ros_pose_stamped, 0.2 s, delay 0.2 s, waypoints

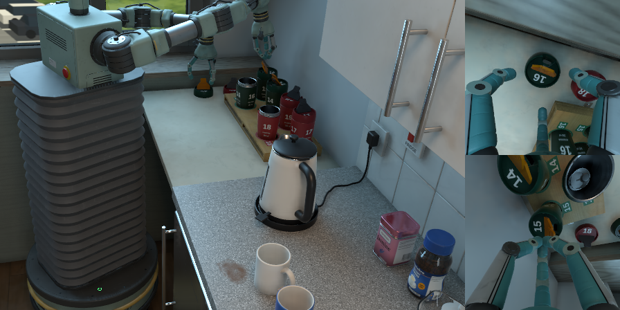R 714 -225 1073, 20 -12 -97, -17 97 -16, 0, tips 0 -8 147, 6 3 147, -6 3 147. L 579 -4 934, 0 0 -100, 94 35 0, 95, tips 0 56 146, 48 -28 147, -48 -28 147. Base. Camera -810 -1651 1827, 60 62 -51, 74 -66 6
right_pose: {position: {x: 0.7138, y: -0.2250, z: 1.0730}, orientation: {x: -0.092, y: 0.989, z: -0.072, w: 0.095}}
right_gripper: {position: 0.0000}
right_thumb: {thumb_x: 0.0000, thumb_y: -0.0077, thumb_z: 0.1469}
right_index: {index_x: 0.0063, index_y: 0.0034, index_z: 0.1474}
right_middle: {middle_x: -0.0062, middle_y: 0.0035, middle_z: 0.1474}
left_pose: {position: {x: 0.5793, y: -0.0043, z: 0.9341}, orientation: {x: -0.571, y: -0.821, z: -0.001, w: 0.002}}
left_gripper: {position: 0.0954}
left_thumb: {thumb_x: 0.0000, thumb_y: 0.0560, thumb_z: 0.1463}
left_index: {index_x: 0.0480, index_y: -0.0283, index_z: 0.1470}
left_middle: {middle_x: -0.0481, middle_y: -0.0277, middle_z: 0.1468}
base: {forward: 0.0000, left: 0.0000, turn_left: 0.000}

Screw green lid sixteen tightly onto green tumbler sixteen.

right_pose: {position: {x: 0.7139, y: -0.2251, z: 1.0728}, orientation: {x: -0.093, y: 0.989, z: -0.075, w: 0.088}}
right_thumb: {thumb_x: 0.0000, thumb_y: -0.0030, thumb_z: 0.1445}
right_index: {index_x: -0.0001, index_y: -0.0001, index_z: 0.1439}
right_middle: {middle_x: 0.0002, middle_y: 0.0000, middle_z: 0.1438}
left_pose: {position: {x: 0.5798, y: -0.0033, z: 0.8849}, orientation: {x: -0.570, y: -0.821, z: -0.001, w: 0.002}}
left_gripper: {position: 0.0943}
left_thumb: {thumb_x: 0.0000, thumb_y: 0.0535, thumb_z: 0.1468}
left_index: {index_x: 0.0466, index_y: -0.0274, index_z: 0.1470}
left_middle: {middle_x: -0.0467, middle_y: -0.0268, middle_z: 0.1468}
